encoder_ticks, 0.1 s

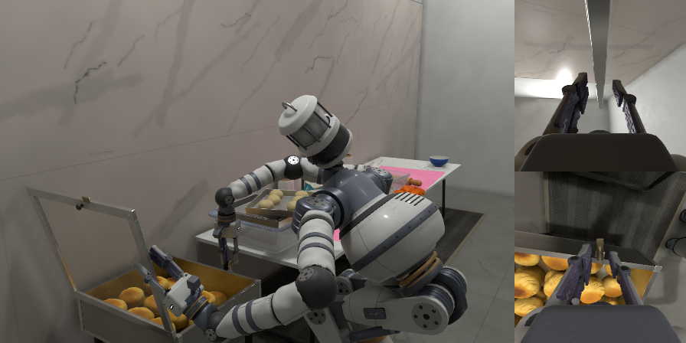R joints 150 -19 58 55 -59 -74 144, 518 96 433, 1 -8 -100, -98 -19 1, 29. L joints 150 127 46 108 72 -65 16, 367 579 636, 78 19 60, -4 97 -26, 42. Torso joints 75. Camera -469 1243 1089, 58 -78 -22, -80 -60 -2
3750,1837,2705,2674,1374,1208,3681,29,3754,3497,2567,3272,2864,1311,2235,42,75

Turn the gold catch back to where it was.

3742,1836,2698,2675,1371,1219,3683,29,3754,3497,2566,3271,2864,1311,2235,42,75
